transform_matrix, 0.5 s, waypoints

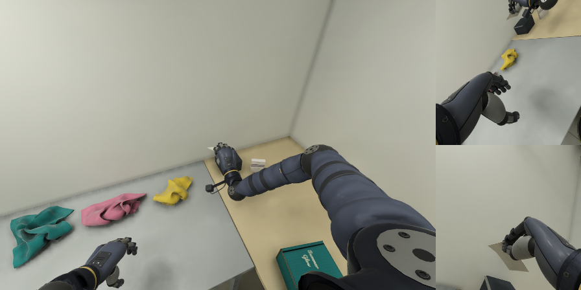R 672 -322 196, 91 -13 -39, 37 -15 92, 0, tips 15 40 124, 20 51 126, 5 51 125, -12 49 122, -28 49 110. L 400 108 151, 6 -4 -100, -83 55 -7, 57, tips 15 -10 124, 21 -83 125, 4 -83 125, -12 -83 122, -27 -85 109. Base. Head -28 40. Camera 126 -40 744, 68 -36 -64, -47 -88 0
right matrix: 0.173 0.367 0.914 0.672 0.981 -0.149 -0.126 -0.322 0.090 0.918 -0.386 0.196; gripper: 0.000; thumb: 0.015 0.040 0.124; index: 0.020 0.051 0.126; middle: 0.005 0.051 0.125; ring: -0.012 0.049 0.122; little: -0.028 0.049 0.110
left matrix: -0.552 -0.832 0.058 0.400 -0.834 0.550 -0.041 0.108 0.002 -0.071 -0.997 0.151; gripper: 0.057; thumb: 0.015 -0.010 0.124; index: 0.021 -0.083 0.125; middle: 0.004 -0.083 0.125; ring: -0.012 -0.083 0.122; little: -0.027 -0.085 0.109
base: 0.000 0.000 0.000
head: -0.488 0.698

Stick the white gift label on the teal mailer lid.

right matrix: -0.115 0.423 0.899 0.573 0.922 -0.291 0.255 -0.247 0.369 0.858 -0.357 0.222; thumb: 0.016 0.051 0.120; index: 0.020 0.043 0.122; middle: 0.004 0.049 0.124; ring: -0.013 0.047 0.121
left matrix: -0.552 -0.832 0.060 0.399 -0.834 0.550 -0.042 0.109 0.002 -0.073 -0.997 0.151; gripper: 0.056; index: 0.021 -0.083 0.126
